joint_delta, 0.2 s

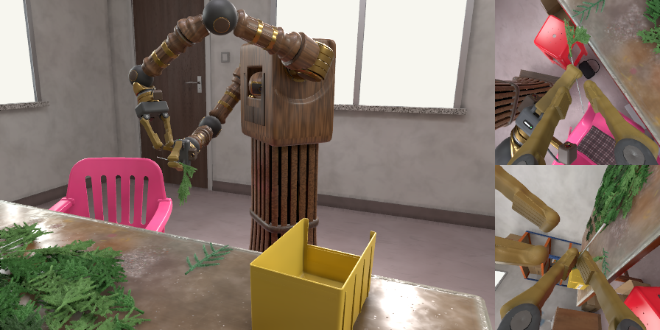R joints 38 2 111 75 -6 -2 -49, 478 225 174, 42 91 0, 0 0 -100, 0. L joints 115 6 37 77 123 81 -17, 500 190 224, -20 44 -88, 91 42 0, 22. Torso joints 369. Camera 671 1305 417, -35 -91 -23, -93 36 1

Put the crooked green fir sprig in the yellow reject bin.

R500500500501500501500501 L606730479731431316497500
